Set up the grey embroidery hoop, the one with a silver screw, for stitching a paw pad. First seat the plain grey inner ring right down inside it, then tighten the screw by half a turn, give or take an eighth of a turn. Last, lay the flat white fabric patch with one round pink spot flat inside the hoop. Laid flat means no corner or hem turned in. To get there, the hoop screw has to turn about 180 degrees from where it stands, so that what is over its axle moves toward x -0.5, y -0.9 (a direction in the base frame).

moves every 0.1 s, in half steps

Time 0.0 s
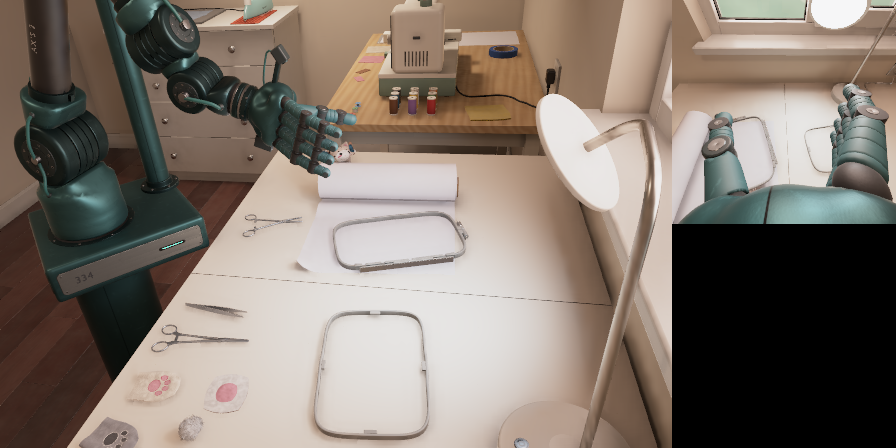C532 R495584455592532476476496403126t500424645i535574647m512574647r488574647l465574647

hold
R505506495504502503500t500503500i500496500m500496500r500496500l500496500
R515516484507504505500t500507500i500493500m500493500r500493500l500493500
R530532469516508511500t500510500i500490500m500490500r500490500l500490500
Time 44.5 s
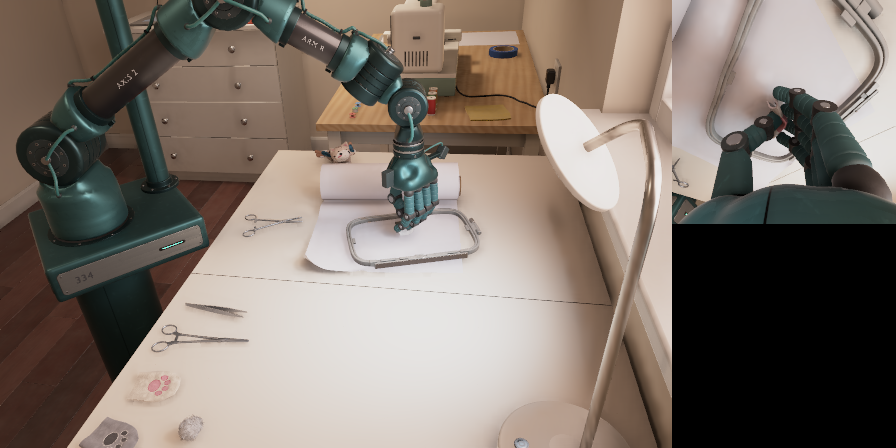C532 R529646487502600497564496424000t500488644i535496645m512503648r488504647l465496645

hold
hold
hold
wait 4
R500508500
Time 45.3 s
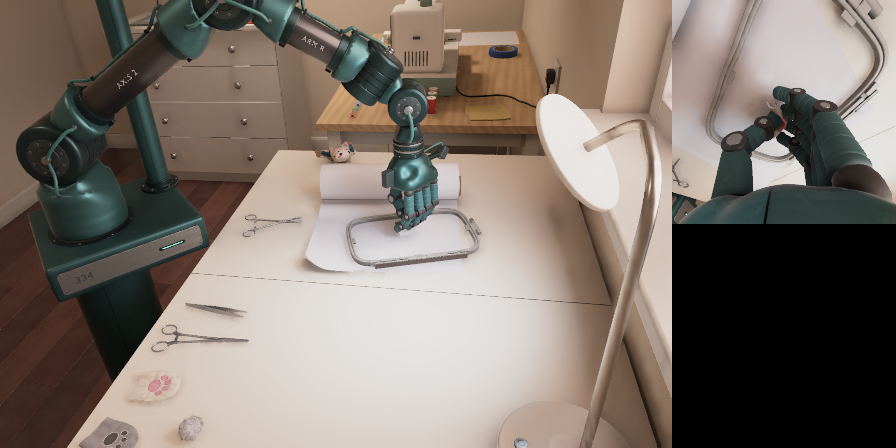C532 R529646487502600497564496424000t500488644i535496645m512503648r488504647l465496645

R500518500
R500526500
R500524500
R500520500
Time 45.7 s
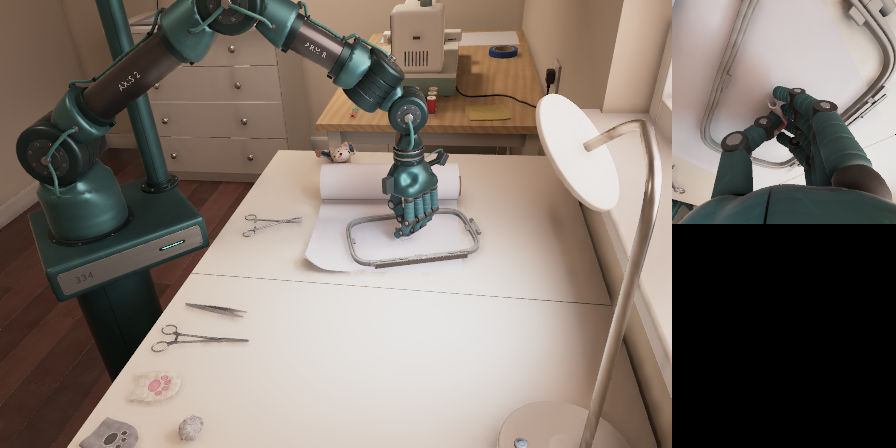C532 R529650487502600497564496424000t500488644i535496645m512503648r488504647l465496645

R500516500
R500510500
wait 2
Rm500493497
Rt500501499i500509502m500502499r500503500l500509502
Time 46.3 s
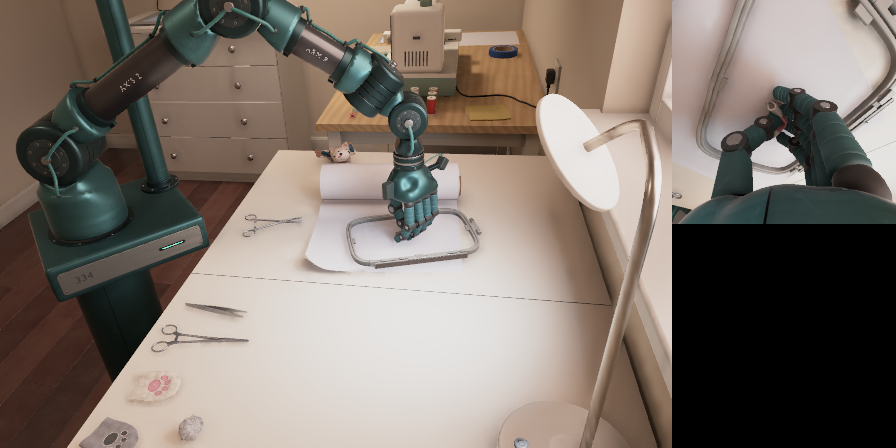C532 R529652487502600497564496424000t500488644i535496645m512503648r488504647l465496645

Rt500487500i500519502m500515499r500512499l500519502
Rt500477501i500530502m500528500r500526500l500531502
Rt500477501m500523500r500522500l500524501
Ri500515500r500515500l500515500
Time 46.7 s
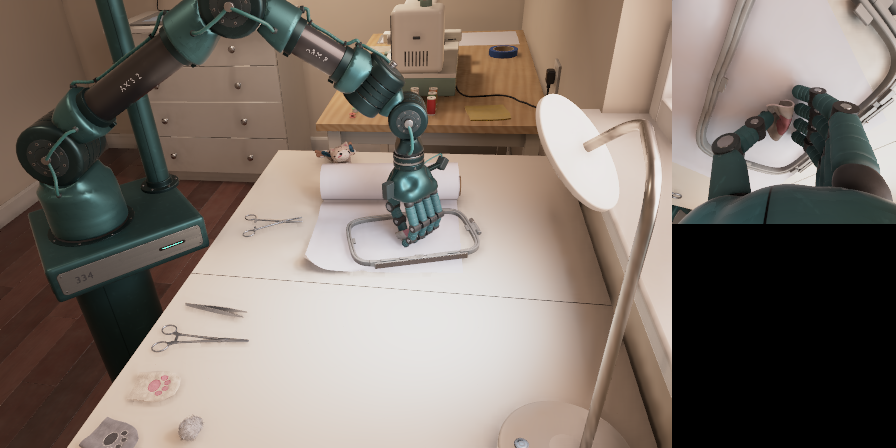C532 R529653487502600497564496424032t500474645i535521647m512524648r488524647l465521647

Ri500512499m500509499r500509499l500512499
hold
Rr500504500
hold
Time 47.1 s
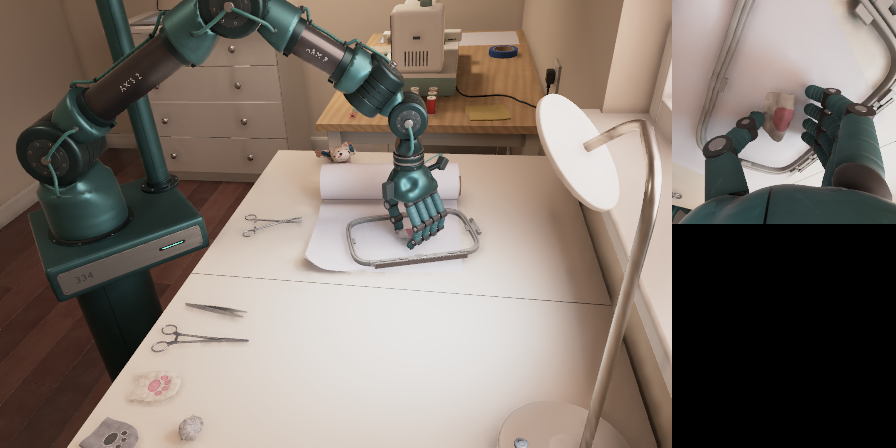C532 R529653487502600497564496424050t500465645i535533646m512533647r488533646l465533646

hold
hold
R500488500t500497500i500503500m500503500r500503500l500503500
R502478498498500498500t500493500i500507500m500507500r500507500l500507500
R508474491493500493500t500492500i500507500m500507500r500508500l500507500
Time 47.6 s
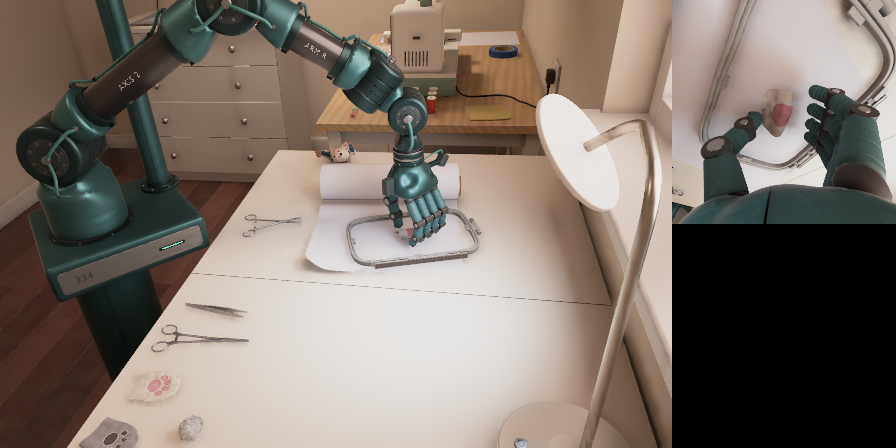C532 R530650486503600496564495424057t500462645i535537646m512537647r488537647l465537646

R513478486486500487500t500494500
R513482482482500485500i500503500m500503500r500503500
R513488482482500487500
R508494487487500492500
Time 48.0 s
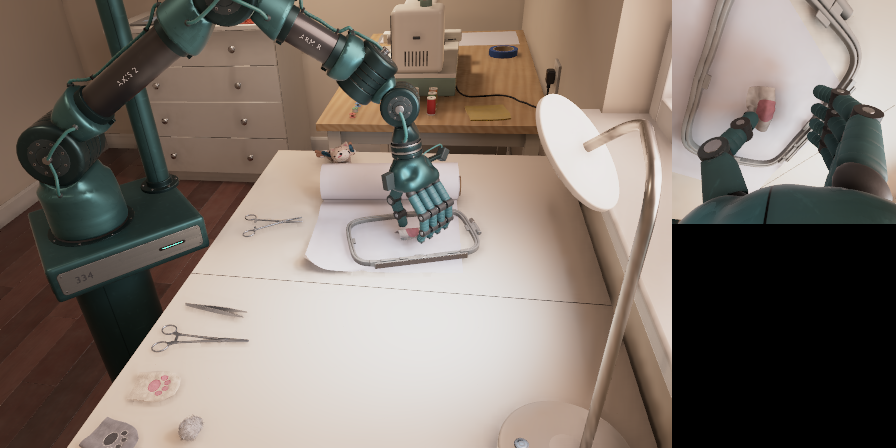C532 R532647483512598486563481425065t500458645i535541646m512541647r488541647l465540646

hold
R502498500
hold
hold
R502508502
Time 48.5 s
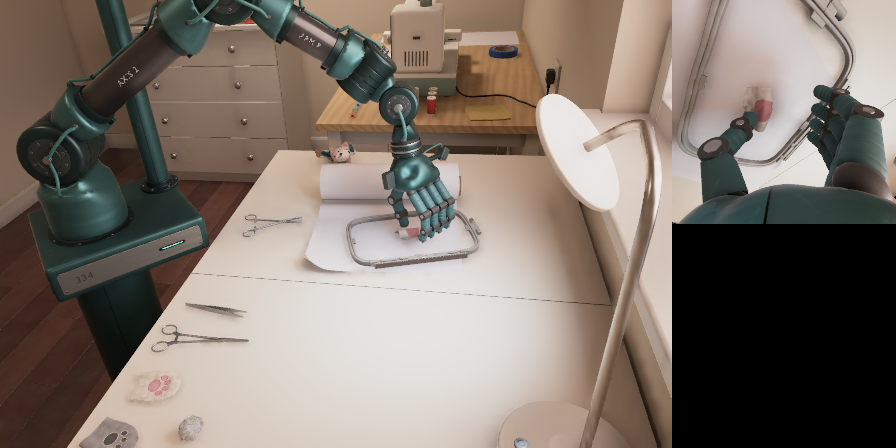C532 R533646483513598484563479425065t500458645i535541646m512541647r488541647l465540646

R503516505
R503520505
R504518503
R502514500
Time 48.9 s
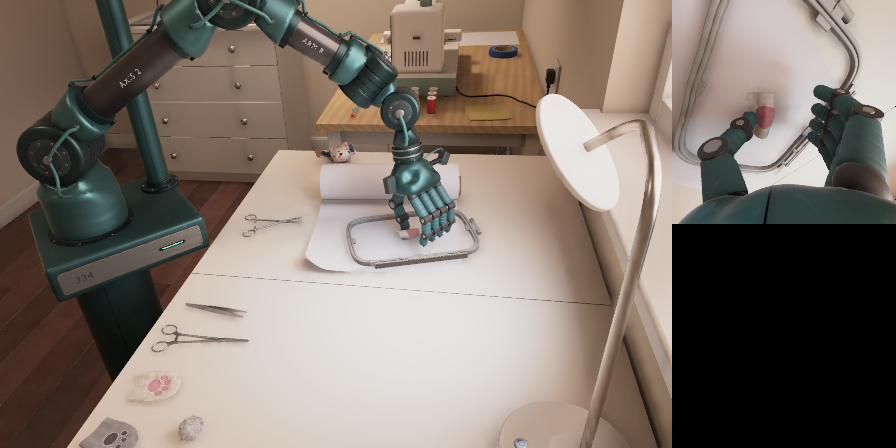C532 R533650483513598484563479425065t500458645i535541646m512541647r488541647l465540646

R500510500
R500506500
hold
Rt500499500
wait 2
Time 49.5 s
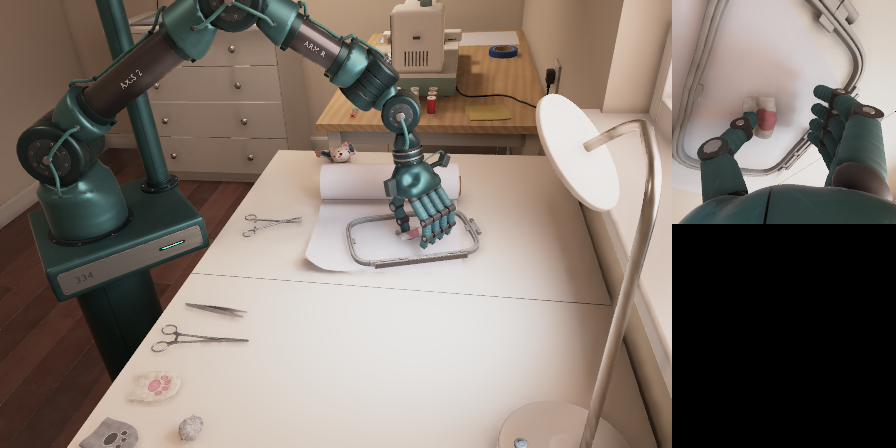C532 R534651483513598484563480425065t500458644i535541646m512541647r488541647l465540646

R495502503t500498500
R490502508
R490502512
R490502510
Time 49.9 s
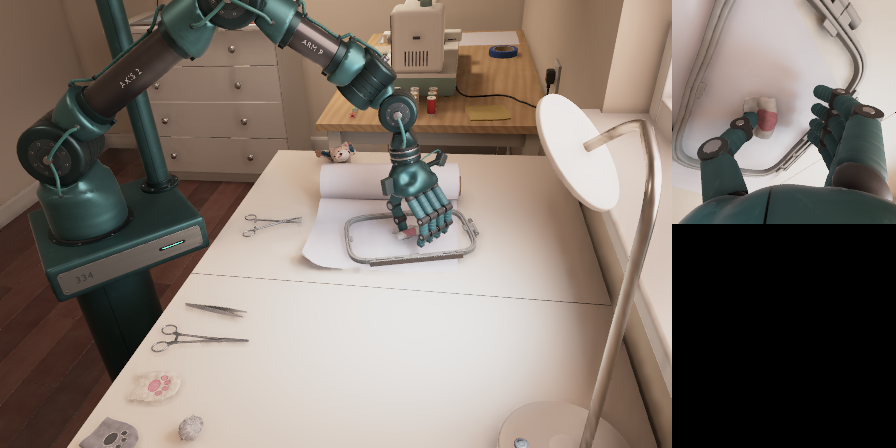C532 R532651485513598484563480425065t500458644i535541646m512541647r488541647l465540646

R490502510
R488502510t500497500
R488502512
R490502510
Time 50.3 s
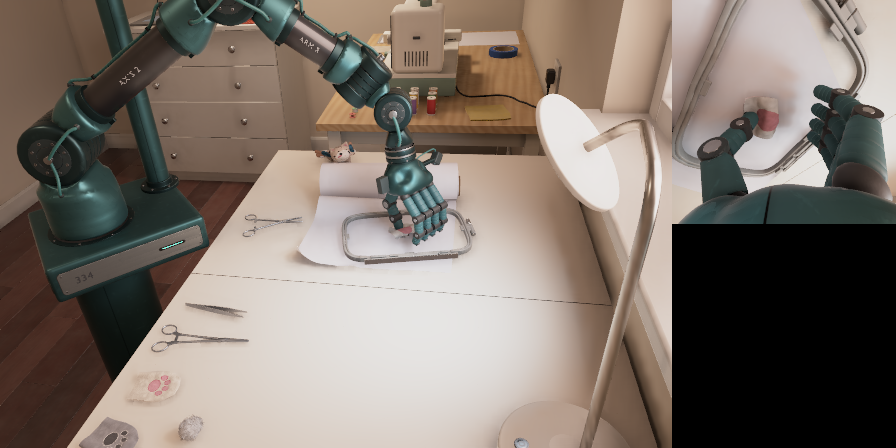C532 R530651487513598484563480425065t500458644i535541646m512541647r488541647l465540646

R495502507
Rt500496500
hold
hold
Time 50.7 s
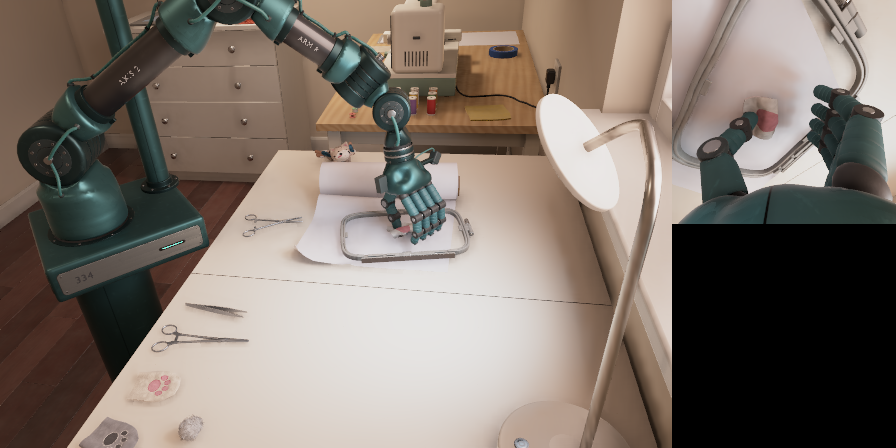C532 R529651487513598484563480425066t500457644i535541646m512541647r488541647l465540646

hold
Ri500489500m500488500r500488500l500489500
hold
Ri500489500m500488500r500488500l500489500
Ri500492500m500493500r500493500l500493500
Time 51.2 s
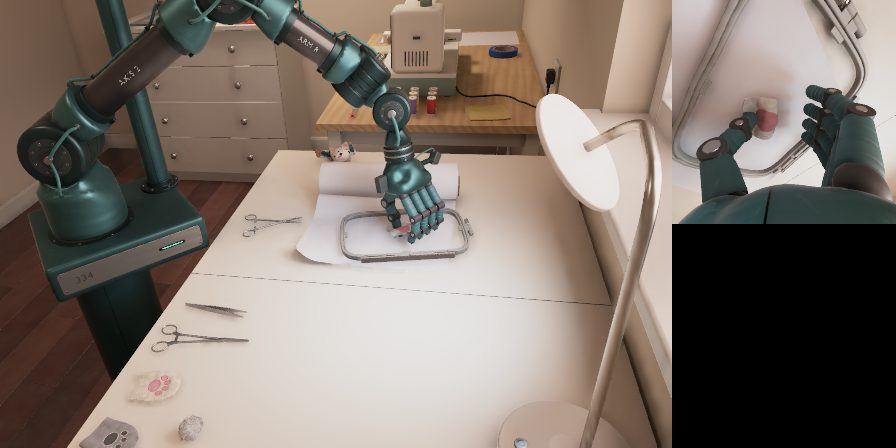C532 R530651487513598484563480425055t500457644i535531646m512530647r488530647l465531646

Ri500495500
hold
hold
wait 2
R500504500502500502500
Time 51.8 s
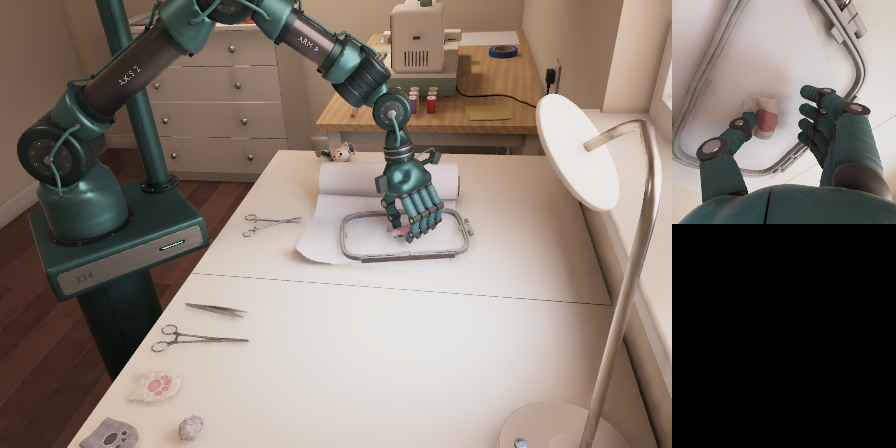C532 R529651488513598484563480425052t500457644i535526646m512526647r488526647l465526646

R500506500505500505500
R500506498509500506500
R502506498509500506500
R503508496509500508500
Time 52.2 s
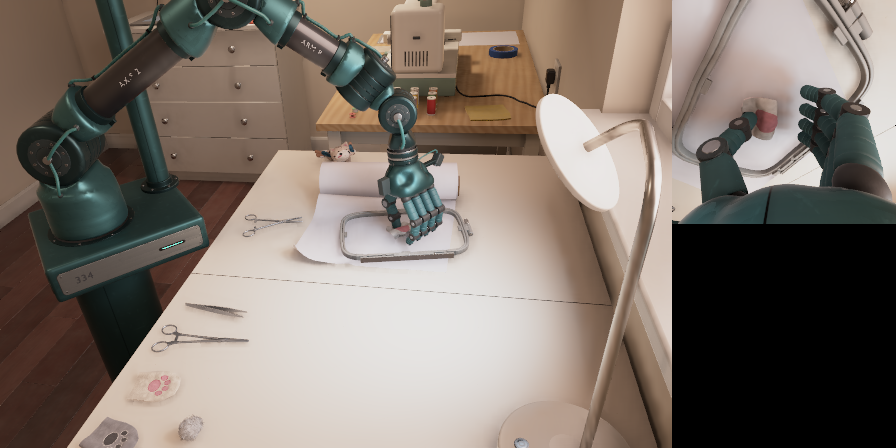C532 R530652487509599490564487424052t500456644i535526646m512526647r488526647l465526646

R502508498509500508500
R500508498509500508500
R500508498509500508500
R502508498507500505500
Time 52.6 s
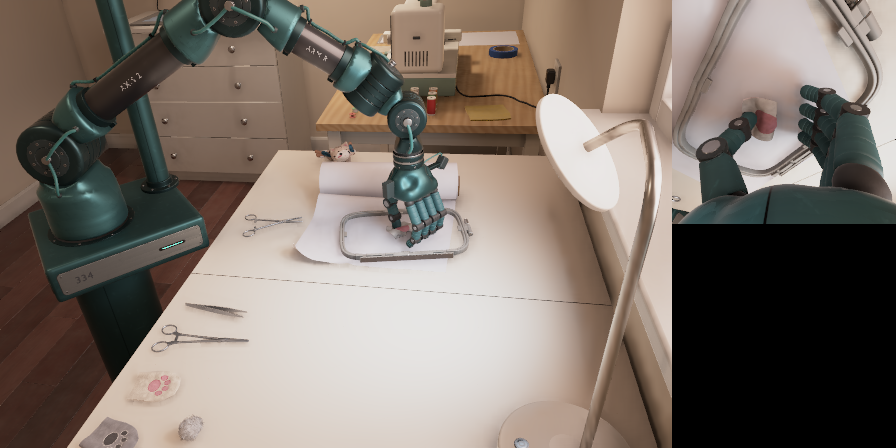C532 R530653487503600496564495424052t500456644i535526646m512526647r488526647l465526646

R500506498507500505500
hold
R500504498
hold
hold
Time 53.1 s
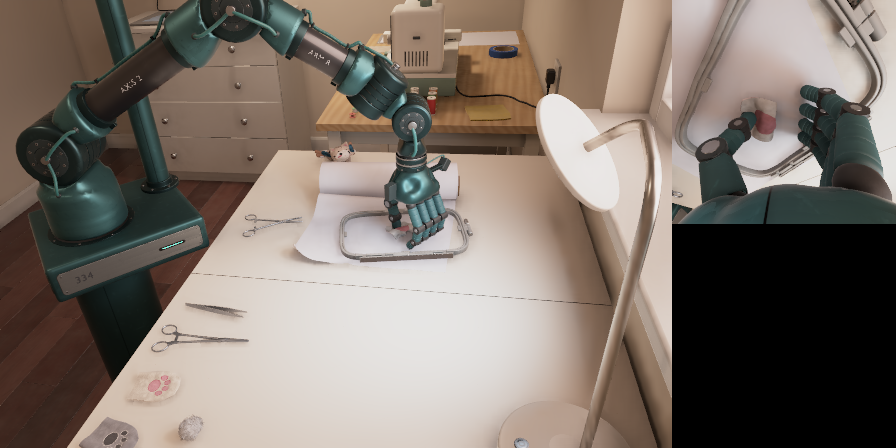C532 R530653487501600499565499424053t500455644i535526646m512526647r488526647l465526646

hold
R500504500
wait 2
Rt500489500
Rt500501503
hold
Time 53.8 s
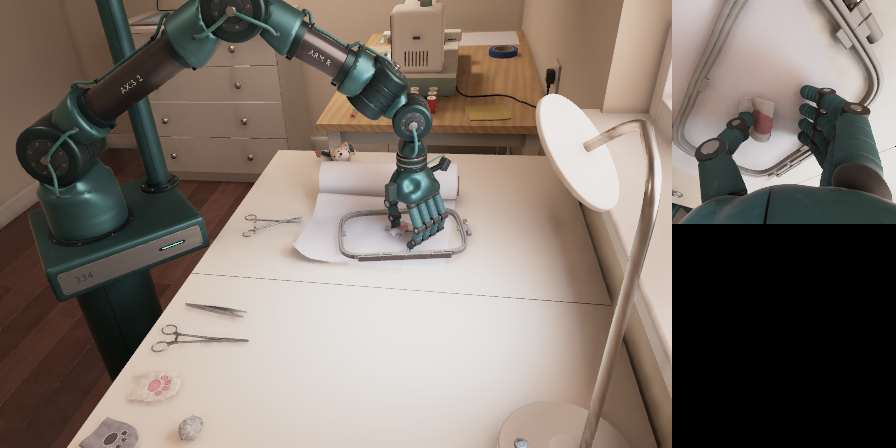C532 R530653487501600499565499424056t500453645i535526646m512526647r488526647l465526646

Rt500502503
Rt500499502
R500508500t500497502
Rt500496501
Rt500495501
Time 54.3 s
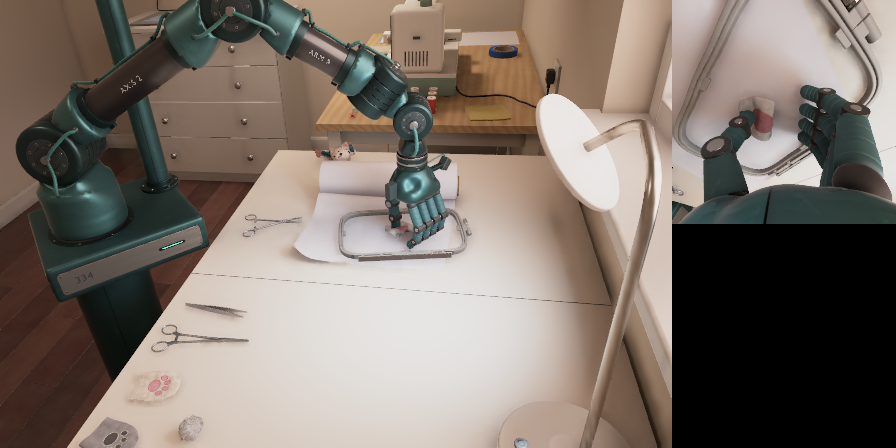C532 R530653487501600500565499424056t500453647i535526646m512526647r488526647l465526646

Rt500494501
hold
Rt500494501
Rt500494500
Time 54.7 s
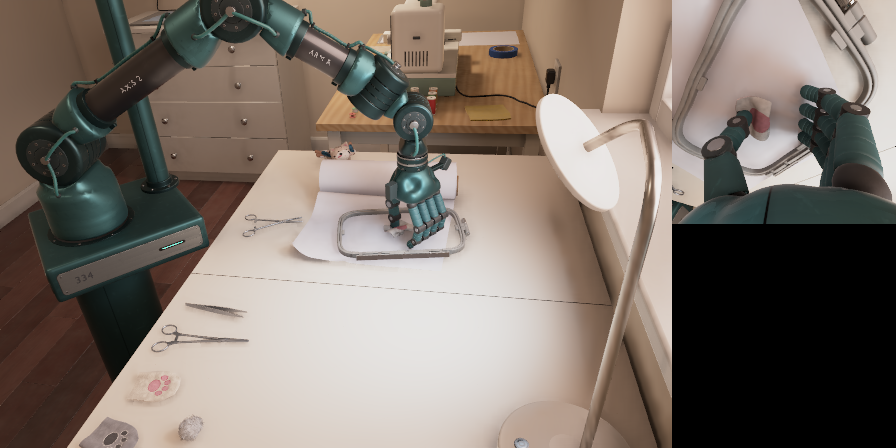C532 R530652487500600500565500424060t500449648i535526646m512526647r488526647l465526646

Rt500493500
Rt500493500
hold
Rt500493500
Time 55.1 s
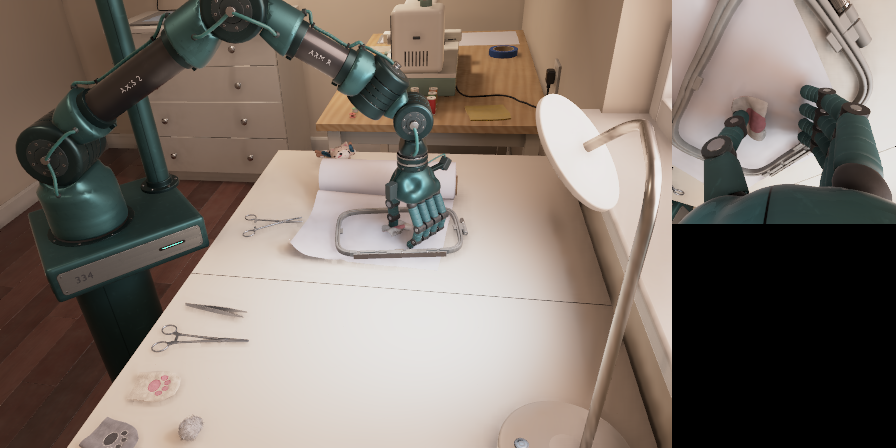C532 R530653487500600500565500424064t500444648i535526646m512526647r488526647l465526646

Rt500493500
Rt500493500
Rt500493499
Rt500493499
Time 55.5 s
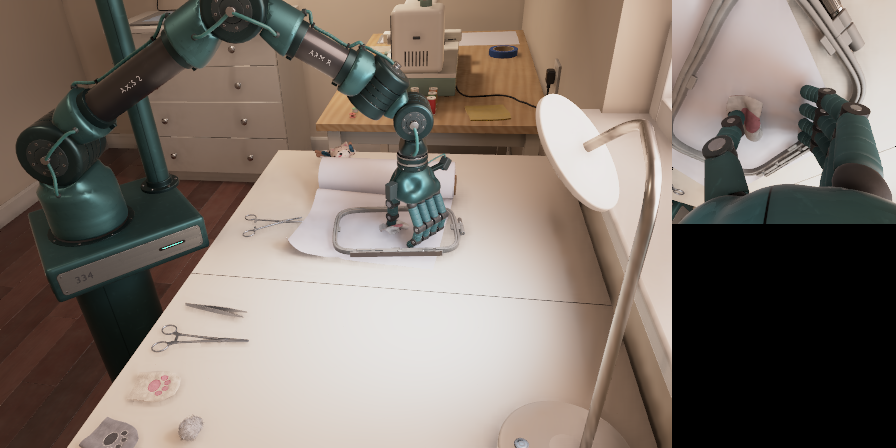C532 R530653487500600500565500424070t500438648i535526646m512526647r488526647l465526646

Rt500492499
Rt500493499
Rt500493498
Rt500492497
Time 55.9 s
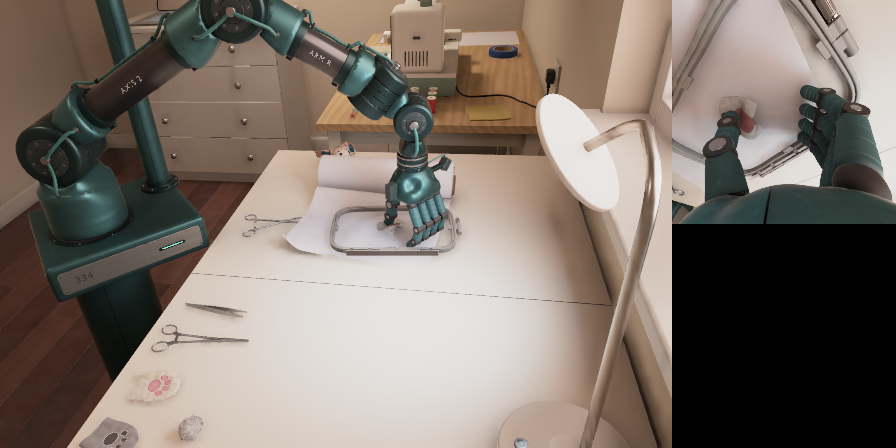C532 R530653487500600500565500424077t500431647i535526646m512526647r488526647l465526646

Rt500492497l500500501
hold
Rt500495498
Rt500495498l500501501
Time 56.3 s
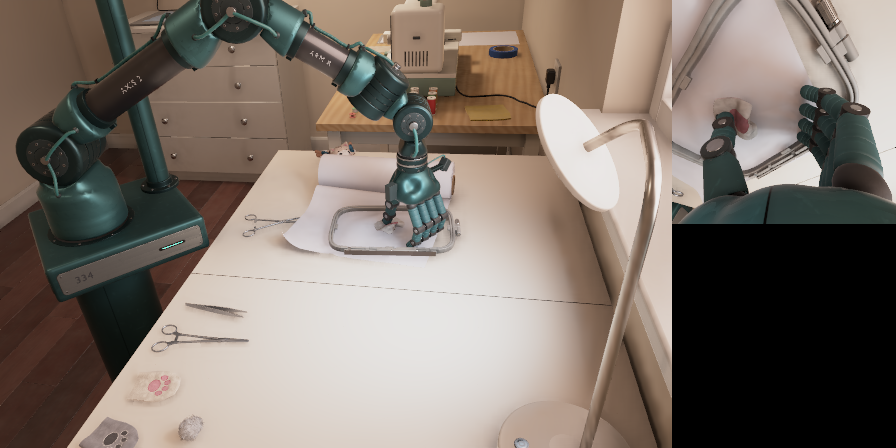C532 R530653487501600499565499424083t500425645i535526646m512526647r488526647l465525647

Rl500502501
Rt500497499l500503501
Rl500504500
hold
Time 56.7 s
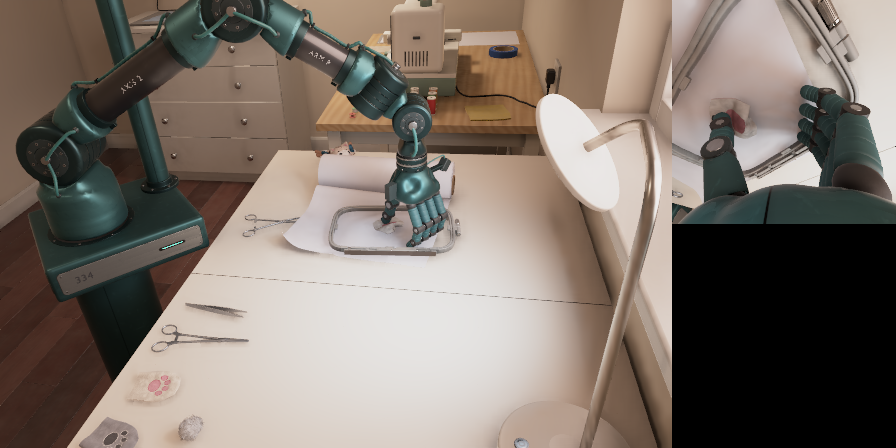C532 R530653487501600499565498424086t500422644i535526646m512526647r488526647l465526647

Rl500502500
R500504500502500500500
R500502500506500503500l500499500
R500502498507500505500l500498500
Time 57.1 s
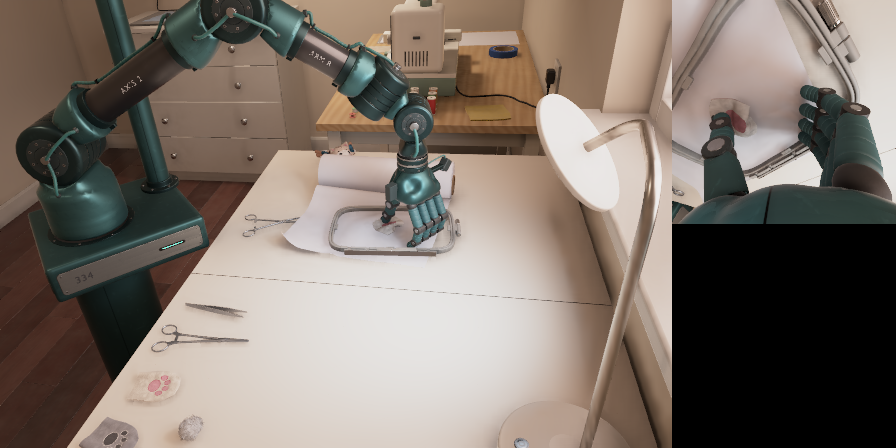C532 R530653487500600501565501424087t500422644i535526646m512526647r488526647l465527647

R500500498509500508500l500497500
R500500500511500508500l500497500
R502500498511500508500
R500500498507500507500l500499500
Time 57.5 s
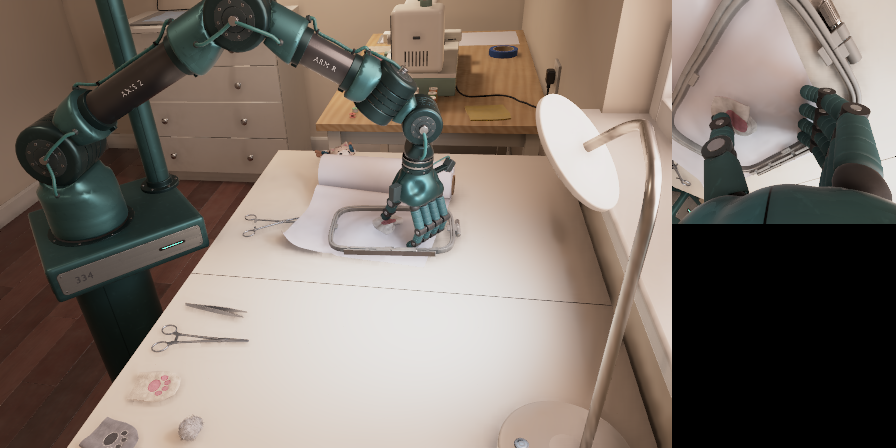C532 R530653487494600507564509424086t500422644i535526646m512526647r488526647l465526647

hold
R500502500l500501500
R500502500502500500500
hold
